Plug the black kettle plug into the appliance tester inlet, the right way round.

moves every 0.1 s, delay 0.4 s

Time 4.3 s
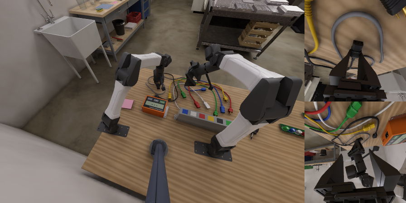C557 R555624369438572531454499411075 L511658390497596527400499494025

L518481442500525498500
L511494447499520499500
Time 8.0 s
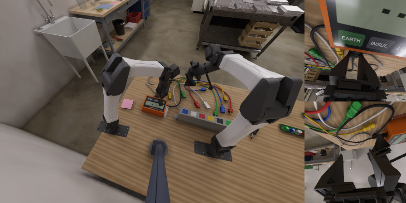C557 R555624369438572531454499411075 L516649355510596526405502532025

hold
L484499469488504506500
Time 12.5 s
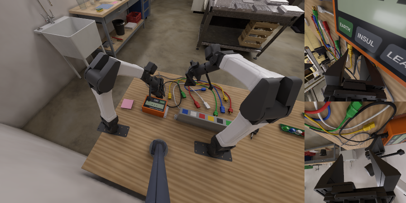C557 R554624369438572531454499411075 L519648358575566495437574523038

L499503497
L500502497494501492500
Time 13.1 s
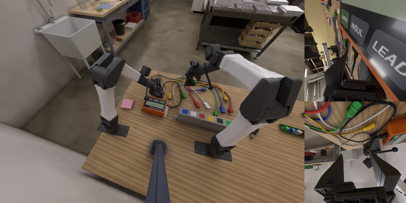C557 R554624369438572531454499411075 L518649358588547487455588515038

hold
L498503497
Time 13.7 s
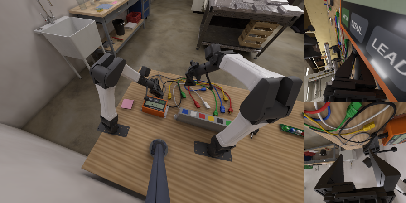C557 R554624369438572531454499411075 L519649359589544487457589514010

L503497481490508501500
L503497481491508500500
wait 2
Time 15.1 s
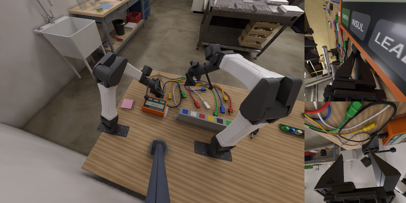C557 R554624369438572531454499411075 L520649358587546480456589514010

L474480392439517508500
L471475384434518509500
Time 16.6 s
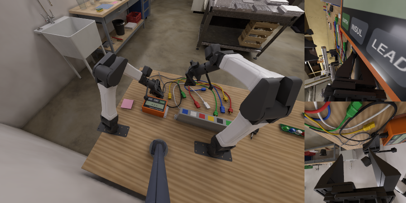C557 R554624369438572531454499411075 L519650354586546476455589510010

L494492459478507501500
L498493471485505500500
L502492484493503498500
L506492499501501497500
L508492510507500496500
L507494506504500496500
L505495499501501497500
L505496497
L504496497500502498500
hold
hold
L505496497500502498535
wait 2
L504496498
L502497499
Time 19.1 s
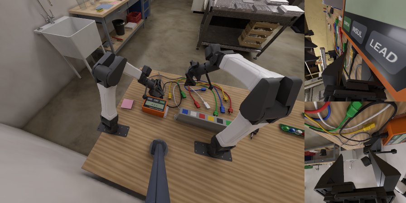C557 R554624369438572531454499411075 L515648357585548477453588509045

L491449517521498524500
L498451513518498520500
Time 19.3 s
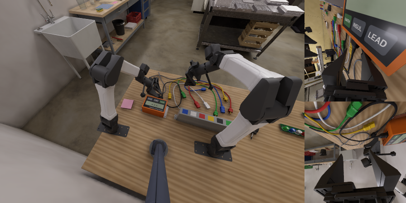C557 R554624369438572531454499411075 L512646359583552479448585509045

L502456511515498516500
L501467508
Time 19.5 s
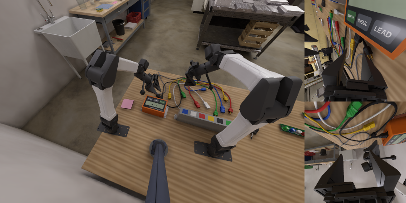C557 R554624369438572531454499411075 L510639363577563487439578517045

L499478505507498508500
hold
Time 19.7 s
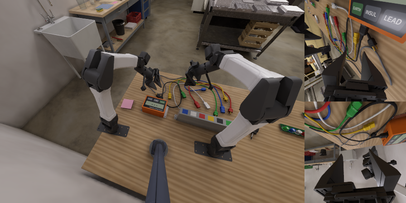C557 R554624369438572531454499411075 L511633365573568493435572523045

hold
hold
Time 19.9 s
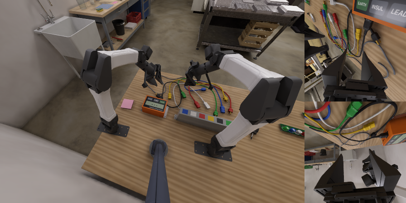C557 R554624369438572531454499411075 L512626367568573499430566528045

L499493498
hold
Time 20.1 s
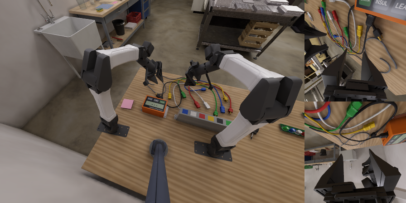C557 R554624369438572531454499411075 L512625368567574501429564529045

hold
hold
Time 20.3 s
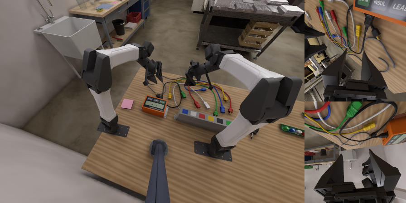C557 R554624369438572531454499411075 L511625368565576501427562528045

hold
hold
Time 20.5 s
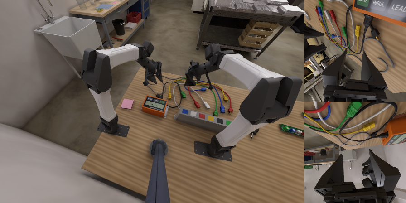C557 R554624369438572531454499411075 L511625368565576501427562528045

hold
hold
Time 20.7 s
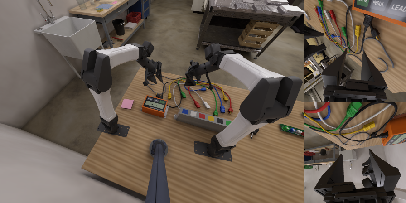C557 R554624369438572531454499411075 L511625368565576501427562528045

hold
hold
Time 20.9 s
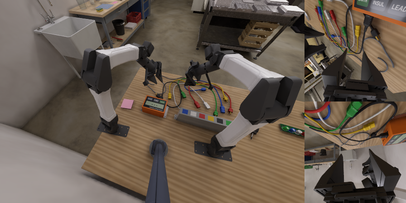C557 R554624369438572531454499411075 L511625368565576501427562528045

hold
hold
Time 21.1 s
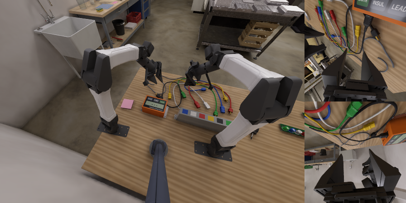C557 R554624369438572531454499411075 L511625368565576501427562528045

done
